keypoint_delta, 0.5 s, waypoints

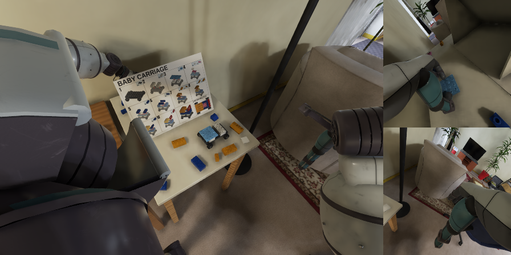R 382 457 246, 0 100 0, 85 0 52, 119, tips 21 -14 152, 30 130 154, 6 130 155. L -270 699 768, 3 100 2, -90 3 -43, 28, tips 24 -24 135, 24 -92 136, 8 -54 83. Base. Head 58 53. Camera 1457, 0 80 60, 100 0 0

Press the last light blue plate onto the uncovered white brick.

R500500500i500500500m500500500 L493453491513500506487501493t500493499i501507498m500498495 B500500500
